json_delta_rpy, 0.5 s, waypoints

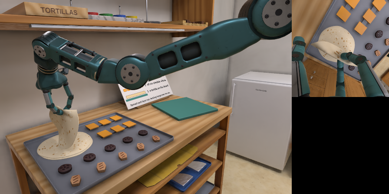R 658 217 148, -1 -17 -98, -100 6 -1, 65, tips 0 -103 144, 8 5 152, -9 5 152. Base. Camera 13 546 384, 59 -76 -28, -79 -61 -3

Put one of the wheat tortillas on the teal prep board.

{"arm": {"position": {"x": -32.5, "y": -2.0, "z": 44.9}, "rotation": {"roll": 9.7, "pitch": -0.2, "yaw": 0.1}, "grip": 0.34, "thumb": {"thumb_x": 0.0, "thumb_y": 0.1, "thumb_z": 0.2}, "index": {"index_x": -7.9, "index_y": -4.4, "index_z": -4.7}, "middle": {"middle_x": 7.9, "middle_y": -4.4, "middle_z": -4.6}}, "base": {"forward": 0.1, "left": 0.0, "turn_left": 0.0}}
